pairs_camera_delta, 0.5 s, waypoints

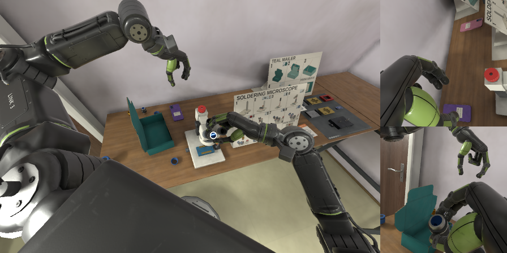R 77 25 428, -74 39 54, -49 -87 -4, 26, tips 16 23 124, 23 64 125, 6 64 125, -10 43 56, -22 42 51. L -44 -183 493, 1 59 81, -69 59 -43, 46, tips 16 -16 124, 23 -77 125, 6 -77 126, -10 -40 66, -22 -39 59. Base. Head 26 53. Camera 663, 0 -60 -80

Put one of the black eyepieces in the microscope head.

R: position x=-3 y=-2 z=+15 rotation rx=+1.2 ry=+1.0 rz=-3.4 grip=-15 thumb thumb_x=+1 thumb_y=+17 thumb_z=-4 index index_x=-1 index_y=-7 index_z=-2 middle middle_x=+0 middle_y=-9 middle_z=-4 ring ring_x=+0 ring_y=+0 ring_z=+0 little little_x=+0 little_y=+0 little_z=+0 | L: position x=+0 y=+0 z=+0 grip=+1 thumb thumb_x=+0 thumb_y=+1 thumb_z=+0 index index_x=+0 index_y=-1 index_z=+1 middle middle_x=+0 middle_y=-1 middle_z=+0 ring ring_x=+0 ring_y=+1 ring_z=-1 little little_x=+0 little_y=-1 little_z=-1 | base forward=+0 left=+0 turn_left=+0.0 | head pan=-0.1 tilt=+0.0
